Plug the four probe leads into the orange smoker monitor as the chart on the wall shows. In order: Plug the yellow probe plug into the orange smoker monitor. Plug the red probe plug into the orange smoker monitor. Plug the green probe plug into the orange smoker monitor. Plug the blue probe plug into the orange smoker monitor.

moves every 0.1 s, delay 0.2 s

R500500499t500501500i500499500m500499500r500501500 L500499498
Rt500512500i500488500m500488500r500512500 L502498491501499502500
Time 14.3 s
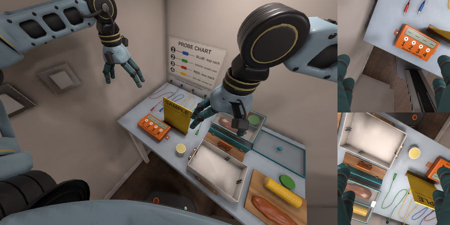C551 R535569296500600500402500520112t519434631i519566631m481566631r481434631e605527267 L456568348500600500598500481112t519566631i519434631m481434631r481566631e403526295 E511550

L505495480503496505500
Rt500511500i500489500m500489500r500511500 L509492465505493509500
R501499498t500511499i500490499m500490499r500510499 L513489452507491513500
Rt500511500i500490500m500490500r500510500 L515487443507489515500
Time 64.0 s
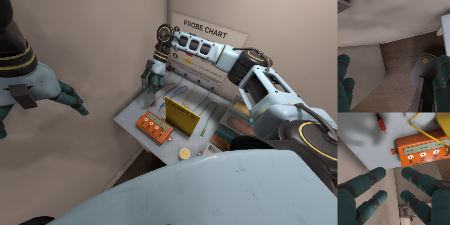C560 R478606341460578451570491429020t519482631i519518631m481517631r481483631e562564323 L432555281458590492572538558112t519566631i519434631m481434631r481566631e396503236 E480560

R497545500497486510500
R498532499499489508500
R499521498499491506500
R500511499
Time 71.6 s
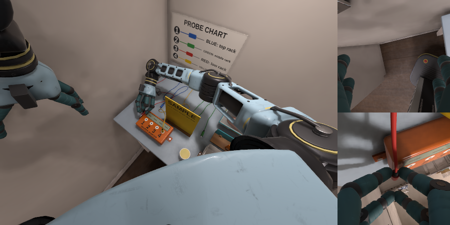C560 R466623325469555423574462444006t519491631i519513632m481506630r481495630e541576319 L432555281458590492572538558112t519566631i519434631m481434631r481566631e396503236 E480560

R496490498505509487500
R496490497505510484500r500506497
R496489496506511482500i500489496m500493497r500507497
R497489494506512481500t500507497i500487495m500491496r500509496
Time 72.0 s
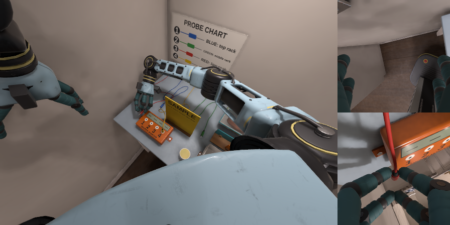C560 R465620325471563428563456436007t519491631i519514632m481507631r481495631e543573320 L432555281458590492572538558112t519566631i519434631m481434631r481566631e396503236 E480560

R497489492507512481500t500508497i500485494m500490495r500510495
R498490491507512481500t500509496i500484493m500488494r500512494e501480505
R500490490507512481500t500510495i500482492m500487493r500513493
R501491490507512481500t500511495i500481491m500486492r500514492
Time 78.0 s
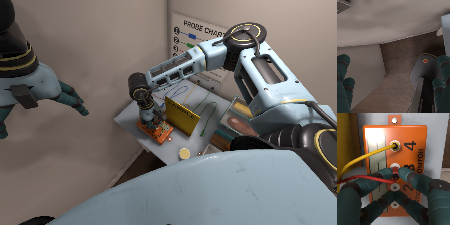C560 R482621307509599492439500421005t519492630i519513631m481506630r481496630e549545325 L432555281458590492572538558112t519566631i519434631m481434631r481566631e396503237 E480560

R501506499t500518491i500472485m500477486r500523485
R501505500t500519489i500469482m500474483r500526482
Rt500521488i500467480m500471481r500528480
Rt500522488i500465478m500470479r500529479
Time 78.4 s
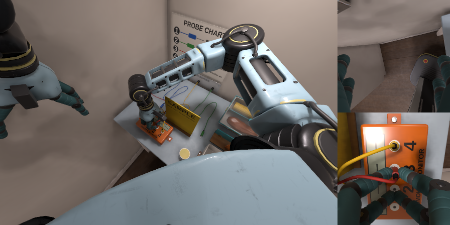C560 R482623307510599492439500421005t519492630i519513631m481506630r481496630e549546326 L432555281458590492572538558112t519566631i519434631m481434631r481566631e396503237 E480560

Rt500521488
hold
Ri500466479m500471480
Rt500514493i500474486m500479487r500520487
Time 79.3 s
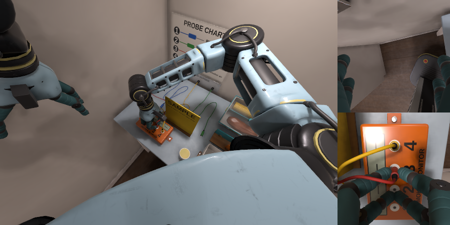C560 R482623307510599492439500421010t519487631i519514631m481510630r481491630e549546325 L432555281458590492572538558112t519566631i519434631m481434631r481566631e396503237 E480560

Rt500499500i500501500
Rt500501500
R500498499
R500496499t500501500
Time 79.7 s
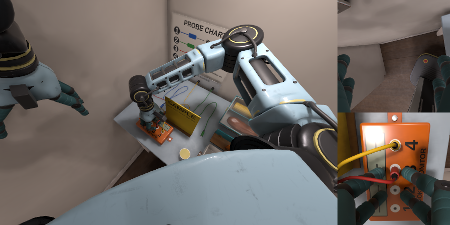C560 R482624307509599493439500421021t519481631i519518631m481517631r481483631e549546325 L432555281458590492572538558112t519566631i519434631m481434631r481566631e396503236 E480560

R500496499
hold
hold
hold
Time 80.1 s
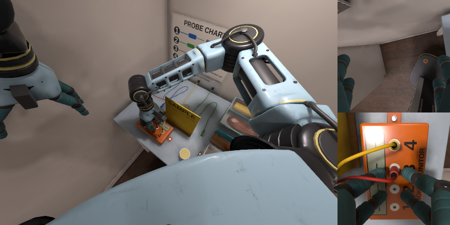C560 R482623306509599493439500421019t518482631i519518631m481517631r481482631e549546325 L432555281458590492572538558112t519566631i519434631m481434631r481566631e396503236 E480560

hold
R500500499
R500501499
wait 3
Rt500505500i500495500m500495500r500505500
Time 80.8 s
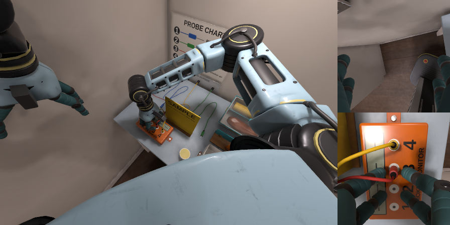C560 R482623306509599493439500421019t518482631i519518631m481517631r481482631e549546325 L432555281458590492572538558112t519566631i519434631m481434631r481566631e396503236 E480560

hold
Rt500505500i500495500m500495500
Rt500505500i500495500m500495500r500505500
Rt500503500i500498500m500495500
Rt500499500i500500499m500495500r500505500
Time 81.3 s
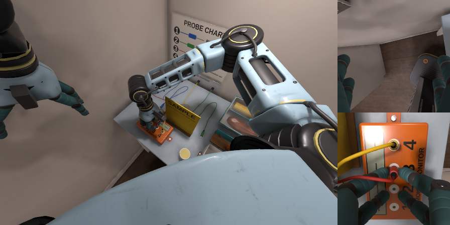C560 R482623306509599493439500421010t518487631i519513631m481512631r481487631e549546325 L432555281458590492572538558112t519566631i519434631m481434631r481566631e396503236 E480560

Ri500500499m500495500r500505500
Rm500495500r500505500
Rm500495500r500505500
Rm500494500r500505500
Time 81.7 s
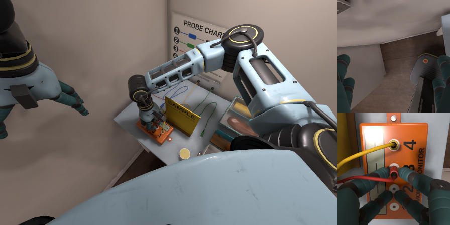C560 R482623306509599493439500421011t518487631i519514631m481507631r481492631e549546325 L432555281458590492572538558112t519566631i519434631m481434631r481566631e396503236 E480560

Rm500494499r500506499
Rt500501500m500496499r500504499
Rt500506498i500493497m500490495r500510495
Rt500510496i500487495m500484491r500516492
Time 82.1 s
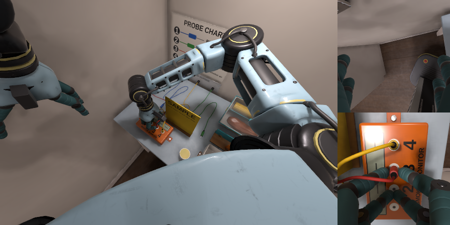C560 R482623306509599493439500421009t518488631i519513631m481505633r481493632e549546325 L432555281458590492572538558112t519566631i519434631m481434631r481566631e396503236 E480560

Rt500512495i500483493m500481489r500519490
Rr500519490
Rt500510496
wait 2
Rt500515492i500476487m500474483r500527483
R501500499t500521489i500469481m500467476r500534476
R501501499t500521488i500468480m500466475r500534475
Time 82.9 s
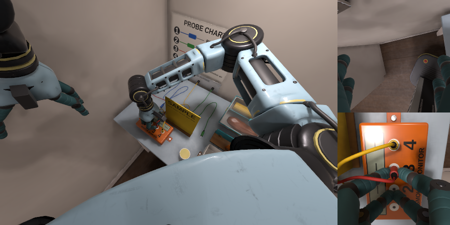C560 R482623306509599493439500421006t518489630i519512630m481504632r481494632e549546325 L432555281458590492572538558112t519566631i519434631m481434631r481566631e396503236 E480560

R501503499
R501505499
R501507499
R501510500
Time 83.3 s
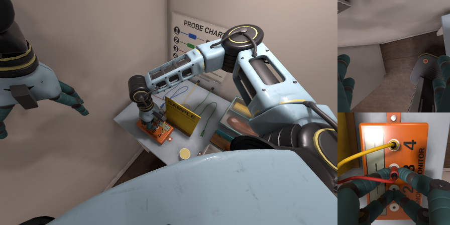C560 R482623306509599492439500421005t518490630i519512630m481504632r481494632e548546325 L432555281458590492572538558112t519566631i519434631m481434631r481566631e396503236 E480560

R501511500
R501511500
hold
hold
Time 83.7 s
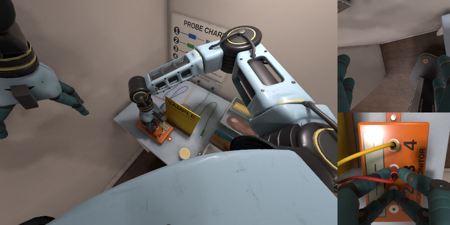C560 R482625307510599492439500421005t518490629i519511630m481504632r481494632e548547326 L432555281458590492572538558112t519566631i519434631m481434631r481566631e396503237 E480560

R501503499
R501500499
R501498499
R501497499
hold
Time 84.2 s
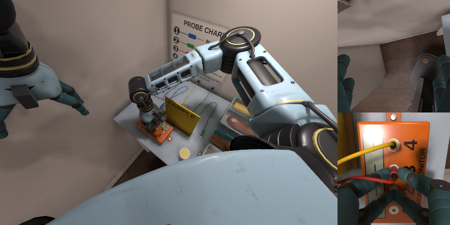C560 R482625306510599492439500421005t518490629i519511630m481504632r481494632e548547325 L432555281458590492572538558112t519566631i519434631m481434631r481566631e396503237 E480560

hold
hold
hold
hold
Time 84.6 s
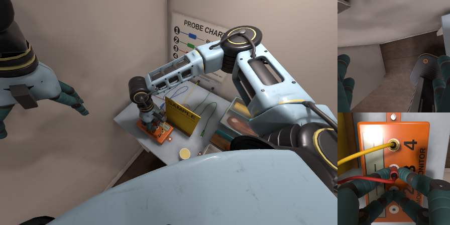C560 R482624306509599493439500421005t518490629i519511630m481504632r481494632e548547325 L432555281458590492572538558112t519566631i519434631m481434631r481566631e396503236 E480560

R501497499
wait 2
Rt500520490i500469481r500533476
Rt500514493i500477487m500476483r500524484
Rt500502499i500493497m500496495r500505495
Rt500494501i500505500m500512499r500490499
Rt500493501i500506501m500513500r500488500
Rt500493501i500507501r500490501
Rt500497501i500504501
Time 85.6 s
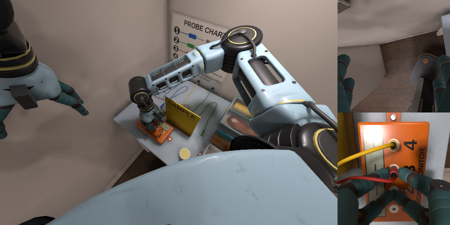C560 R482624306509599493439500421011t518486630i519514630m481509630r481491630e549547325 L432555281458590492572538558112t519566631i519434631m481434631r481566631e396503236 E480560

Ri500501500
hold
hold
hold
hold
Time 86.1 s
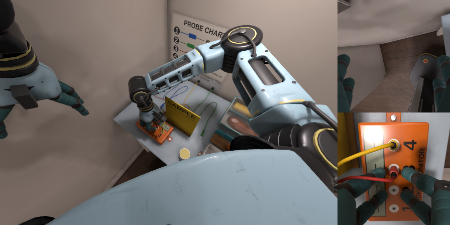C560 R482624306509599493439500421020t518482631i519518631m481518631r481483631e548547325 L432555281458590492572538558112t519566631i519434631m481434631r481566631e396503236 E480560

R501501500
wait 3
R499488500500497502500
R496475502499494503500
R493459504498490506500
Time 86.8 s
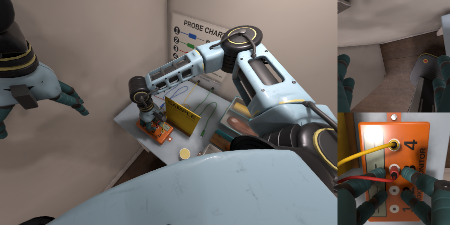C560 R482624306509599493439500421019t518482631i519518631m481518631r481483631e549547325 L432555281458590492572538558112t519566631i519434631m481434631r481566631e396503236 E480560

R492449505498486507500
R493442505498483509500
R496440505497481509500
R501443505497480509500
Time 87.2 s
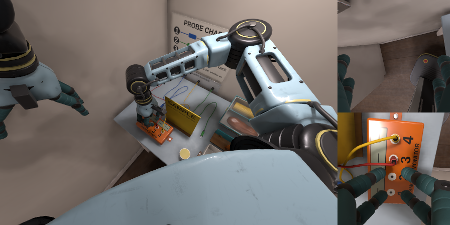C560 R479610308503600492450495414020t518482631i519518631m481518631r481483631e553541325 L432555281458590492572538558112t519566631i519434631m481434631r481566631e396503236 E480560

R506448505497479509500
R512455506497478508500
R518461506497478508500
R524469506496478508500
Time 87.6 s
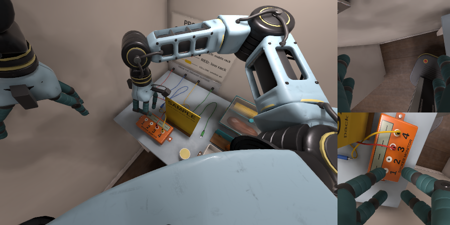C560 R480591310495599488473487405020t518482631i519518631m481518631r481483631e560536324 L432555281458590492572538558112t519566631i519434631m481434631r481566631e396503236 E480560

R530476507496479507500
R536483508496479507500
R540488508496479507500
R544494507495478508500e544510486
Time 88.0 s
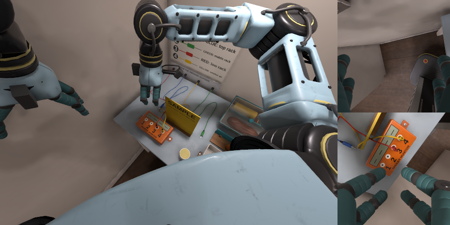C560 R488580312489598482499482402020t518482631i519518631m481518631r481483631e571537322 L432555281458591492572538558112t519566631i519434631m481434631r481566631e396503236 E480560

R547500507495478508500
R550507506494479509500
R551512504494480509500
R551518503494480510500
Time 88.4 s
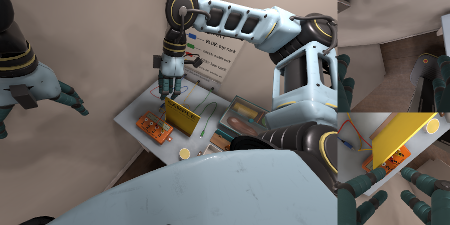C560 R503578315485595474526479406020t518482631i519518631m481518631r481483631e587541316 L432555281458591492572538558112t519566631i519434631m481434631r481566631e396503236 E480560

R550522501494481510500
R549527498493481511500
R546530494493482512500
R542535490494482513500
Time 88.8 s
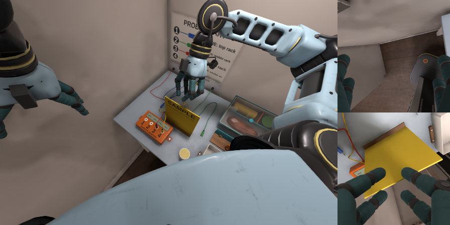C560 R520584316480591463550477417020t518482631i519518631m481518631r481483631e602547305 L432555281458591492572538558112t519566631i519434631m481434631r481566631e396503236 E480560

R538538487494483513500
R533542483494483514500
R528544479494484514500
R522548475495484515500
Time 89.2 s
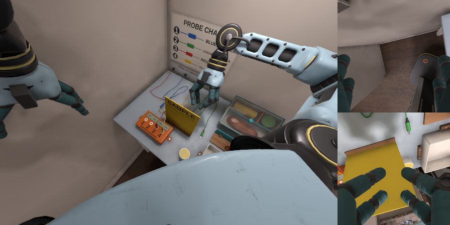C560 R534597313475584451570481431020t518482631i519518631m481518631r481483631e611551294 L432555281458590492572538558112t519566631i519434631m481434631r481566631e396503236 E480560

R516549472495484515500
R510548472496484514500
R505543475497486512500
R502534481498488509500
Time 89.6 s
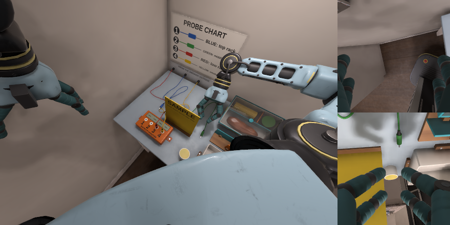C560 R542613304471575440585491447020t518482631i519518631m481518631r481483631e614553289 L432555281458590492572538558112t519566631i519434631m481434631r481566631e396503237 E480560

R500525487499491507500
R499514493
R500506497
hold
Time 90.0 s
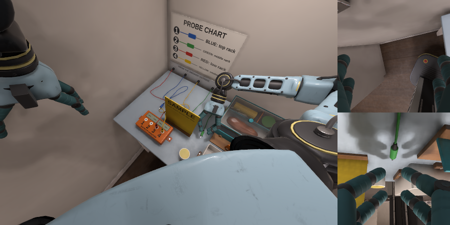C560 R543625298471569434592500460020t518482631i519518631m481518631r481483631e613555291 L432555281458590492572538558112t519566631i519434631m481434631r481566631e396503236 E480560

R500499499500500500500
R499499499
hold
R499501499
R500508499
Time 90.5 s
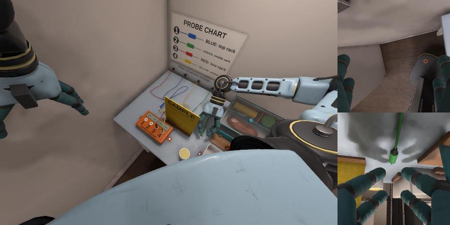C560 R543626298471569434592500461020t518482631i519518631m481518631r481483631e613555291 L432555281458590492572538558112t519566631i519434631m481434631r481566631e396503237 E480560

R500515499500501500500
R500518499
R500515498
R499509498
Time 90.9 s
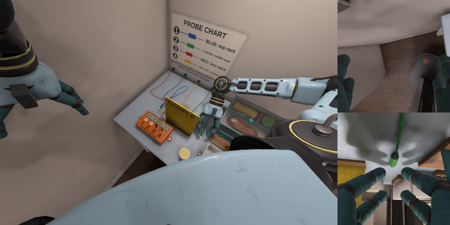C560 R543629298471569434592500460020t518482631i519518631m481518631r481483631e612557292 L432555281458590492572538558112t519566631i519434631m481434631r481566631e396503237 E480560

hold
hold
R499501498t500506500i500496500m500495500r500505500
R499501497
